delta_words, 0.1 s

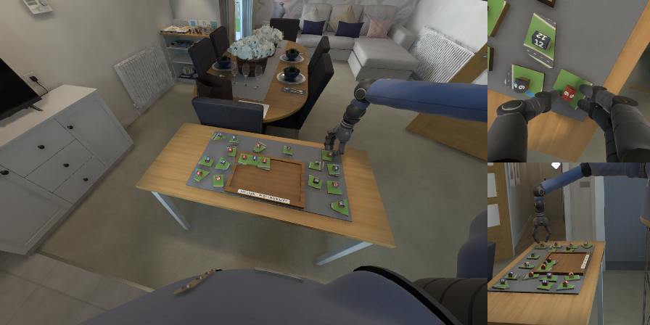R 509 690 657, -1 100 -1, -8 0 100, 34, tips 0 -29 176, 15 28 178, -15 27 178. Base. Camera 760, 0 77 64, 100 1 0

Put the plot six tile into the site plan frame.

R down 13t500500500i500500500m500501500 B500500500
